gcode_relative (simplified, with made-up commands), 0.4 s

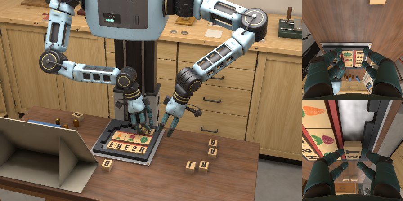R 252 116 57, 4 34 -94, -100 9 -1, 36, tips 19 -26 131, 19 27 132, -19 19 130, -19 -19 130. L 349 217 130, -3 -33 -94, 100 -10 0, 47, tips 19 31 131, 19 -32 131, -19 -31 131, -19 31 131. Base. Camera 1584 391 991, -84 -16 -51, -19 98 0

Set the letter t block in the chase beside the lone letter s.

T1 G91 G1 X0.0 Y6.7 Z-3.4 A0.0 B0.0 C0.0 S20.7
T1 M100 (thumb) 0.0 1.5 -0.8
T1 M100 (index) 0.0 -3.8 -0.9
T1 M100 (middle) 0.0 -2.6 -1.0
T1 M100 (ring) 0.0 2.4 -0.9
T2 G91 G1 X0.0 Y0.0 Z0.0 A0.0 B0.0 C0.0 S46.2
